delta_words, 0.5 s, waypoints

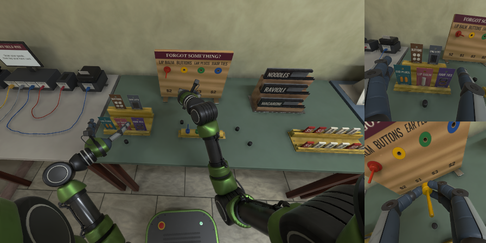R 39 518 551, 12 52 85, 93 24 -28, 10, tips 0 -13 144, 12 13 146, -12 15 147. L -302 521 366, 4 17 98, 100 0 -4, 126, tips 0 75 145, 12 -74 147, -12 -74 147. Base. Head -3 54. Camera 703, 0 81 59, 100 0 0

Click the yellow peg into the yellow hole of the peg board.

R left 31 up 23 away 72 tipaway 25 ccw 3 tipright 4 close 10t500527485i500478489m500473487 L right 0 B500500500
